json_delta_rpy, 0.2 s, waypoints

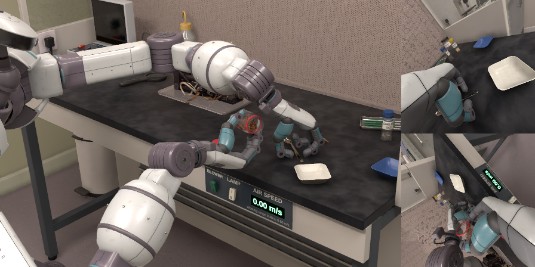R 771 9 123, 47 78 42, 49 16 -85, 44, tips 22 23 153, 30 87 154, 5 88 154. L 903 72 0, 0 0 -100, -97 -24 0, 12, tips 24 -35 133, 26 -81 135, 9 -54 92. Camera 749 -1368 744, -6 91 -42, 100 5 -5

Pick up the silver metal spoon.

{"right": {"position": {"x": 0.0, "y": -0.4, "z": 0.2}, "rotation": {"roll": -0.3, "pitch": -0.5, "yaw": 0.2}, "grip": 0.25, "thumb": {"thumb_x": 2.3, "thumb_y": 32.0, "thumb_z": -8.0}, "index": {"index_x": -0.4, "index_y": -19.0, "index_z": -5.0}, "middle": {"middle_x": 0.3, "middle_y": -12.8, "middle_z": -3.9}}, "left": {"position": {"x": -0.2, "y": -0.1, "z": -0.7}, "rotation": {"roll": -0.1, "pitch": 0.1, "yaw": 0.1}, "grip": 0.05, "thumb": {"thumb_x": 0.0, "thumb_y": -4.6, "thumb_z": 0.0}, "index": {"index_x": -0.1, "index_y": 4.6, "index_z": 0.0}, "middle": {"middle_x": 0.0, "middle_y": -0.2, "middle_z": -0.7}}}
